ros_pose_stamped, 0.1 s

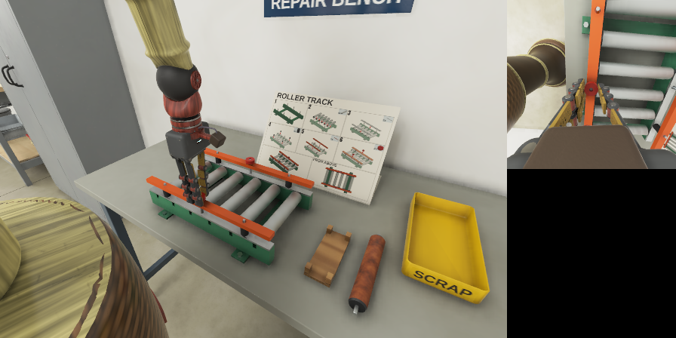R 402 198 123, 0 0 -100, 94 35 0, 28. Camera 174 -271 498, 56 64 -52, 74 -67 -3
pose: {position: {x: 0.4019, y: 0.1977, z: 0.1233}, orientation: {x: 0.568, y: 0.823, z: 0.000, w: 0.001}}
gripper: {position: 0.0275}

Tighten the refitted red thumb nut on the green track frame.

pose: {position: {x: 0.4022, y: 0.1992, z: 0.1237}, orientation: {x: 0.742, y: 0.671, z: -0.001, w: 0.001}}
gripper: {position: 0.0229}
